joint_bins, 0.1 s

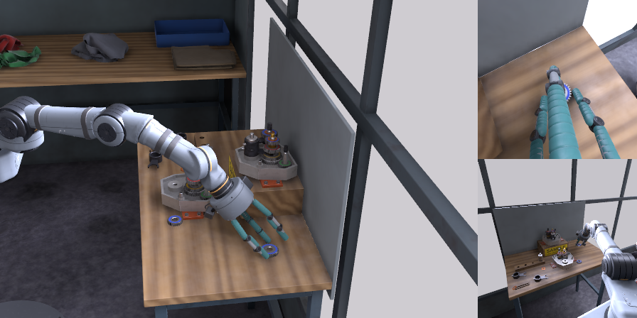R joints 31 -4 76 39 9 31 -63, 834 -368 31, 62 -17 -77, 15 -93 33, 64. Torso joints 760. Base. Camera 519 -1633 1020, 15 86 -49, 99 -16 2

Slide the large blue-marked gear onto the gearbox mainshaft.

128 128 129 127 127 129 128 127 128 128 128 128
